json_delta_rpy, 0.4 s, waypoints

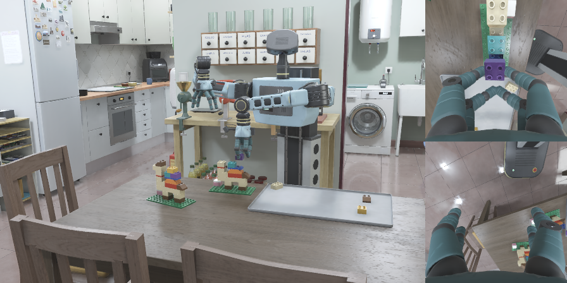R 292 -320 334, 0 0 -100, 0 100 0, 112, tips 19 -66 131, 19 66 131, -19 66 131, -19 -66 131. L 465 72 165, 0 1 -100, -92 -39 0, 24, tips 19 18 130, 19 -22 131, -19 -4 125, -19 5 126. Camera 1880 1183 609, -72 -66 -21, -67 74 -2

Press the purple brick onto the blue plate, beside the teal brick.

{"right": {"position": {"x": 0.3, "y": 0.1, "z": -0.1}, "thumb": {"thumb_x": 0.0, "thumb_y": 0.1, "thumb_z": 0.0}, "index": {"index_x": 0.0, "index_y": -0.1, "index_z": 0.0}, "middle": {"middle_x": 0.0, "middle_y": -0.1, "middle_z": 0.0}, "ring": {"ring_x": 0.0, "ring_y": 0.1, "ring_z": 0.0}}, "left": {"position": {"x": 1.2, "y": -1.9, "z": -6.0}, "rotation": {"roll": -0.2, "pitch": -0.2, "yaw": -0.7}, "grip": 0.09, "thumb": {"thumb_x": -0.1, "thumb_y": -29.3, "thumb_z": -15.6}, "index": {"index_x": 0.0, "index_y": 47.0, "index_z": -32.0}, "middle": {"middle_x": 0.0, "middle_y": 26.3, "middle_z": -20.2}, "ring": {"ring_x": 0.0, "ring_y": -26.5, "ring_z": -20.5}}}
